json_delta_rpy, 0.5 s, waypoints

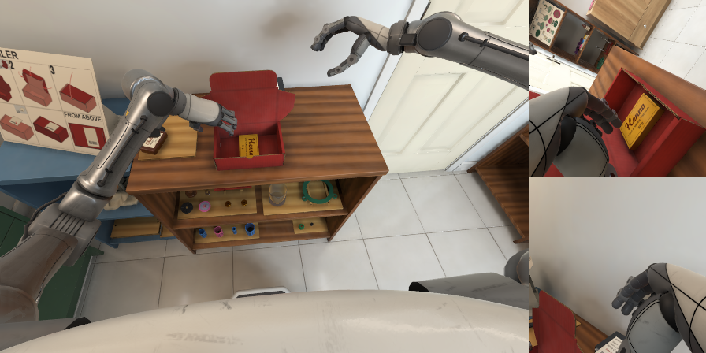R 677 -213 292, 7 68 -73, 83 36 42, 60, tips 12 13 134, 25 89 135, 6 89 135, -11 90 131. L 634 95 108, 37 -7 -93, 11 99 -3, 78, tips 11 -4 134, 25 -97 136, 7 -98 135, -11 -98 131. Base. Camera 125 -8 636, 53 -5 -85, -9 -100 0

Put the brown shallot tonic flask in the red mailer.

{"right": {"position": {"x": 0.0, "y": 0.3, "z": -0.1}, "thumb": {"thumb_x": -0.2, "thumb_y": -0.4, "thumb_z": -0.3}, "index": {"index_x": 0.0, "index_y": 0.2, "index_z": 0.0}, "middle": {"middle_x": 0.0, "middle_y": -0.6, "middle_z": 0.0}}, "left": {"position": {"x": 38.2, "y": 197.1, "z": -1.8}, "rotation": {"roll": 0.3, "pitch": -2.5, "yaw": -11.8}, "thumb": {"thumb_x": 0.1, "thumb_y": 0.0, "thumb_z": 0.0}, "middle": {"middle_x": 0.0, "middle_y": 0.3, "middle_z": 0.0}, "ring": {"ring_x": 0.0, "ring_y": -0.1, "ring_z": 0.0}}, "base": {"forward": -0.1, "left": 0.1, "turn_left": 0.0}}
